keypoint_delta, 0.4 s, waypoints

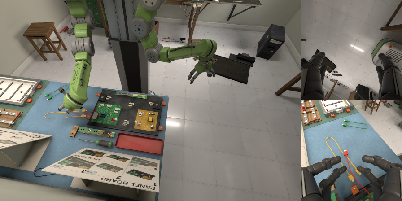R -456 712 444, -53 77 36, 55 -1 83, 44, tips 18 -30 130, 18 30 131, -18 21 147, -18 -21 147. L 336 684 638, 22 96 14, -95 25 -21, 126, tips 18 74 147, 18 -74 147, -18 -74 147, -18 74 147. Base. Camera 825, 1 83 55, 100 -1 0

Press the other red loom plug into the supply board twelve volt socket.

R514574504440422485410423490t500500500i500499499m500500500r500500500 L500500500 B500500500
